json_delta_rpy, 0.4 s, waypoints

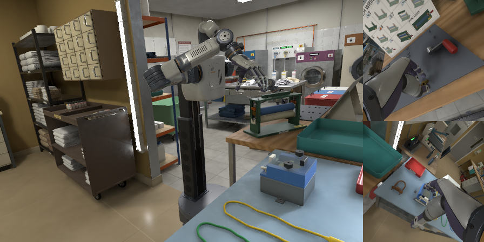R 518 -339 325, 0 0 -100, 100 0 0, 96, tips 15 -12 123, 21 106 124, 4 106 125, -13 107 122, -28 104 102. L 347 575 37, 0 -1 -100, -100 2 0, 11, tips 15 -29 124, 15 -66 126, 6 -43 74, -9 -40 66, -21 -39 60. Base. Camera 912 -1178 444, -66 70 -26, 74 67 -8

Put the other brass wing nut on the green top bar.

{"right": {"position": {"x": 0.0, "y": -0.2, "z": -0.1}, "thumb": {"thumb_x": -0.1, "thumb_y": 0.0, "thumb_z": 0.0}}, "left": {"position": {"x": 0.2, "y": -0.3, "z": -6.3}, "rotation": {"roll": 0.1, "pitch": 0.0, "yaw": 0.0}, "grip": 0.10, "thumb": {"thumb_x": 0.1, "thumb_y": -2.0, "thumb_z": 0.0}, "index": {"index_x": 0.4, "index_y": 3.2, "index_z": -0.1}, "middle": {"middle_x": -0.1, "middle_y": -0.2, "middle_z": 0.1}, "ring": {"ring_x": 0.0, "ring_y": 0.0, "ring_z": -0.8}, "little": {"little_x": 0.2, "little_y": 0.0, "little_z": 0.2}}, "base": {"forward": 0.0, "left": 0.1, "turn_left": 0.0}}
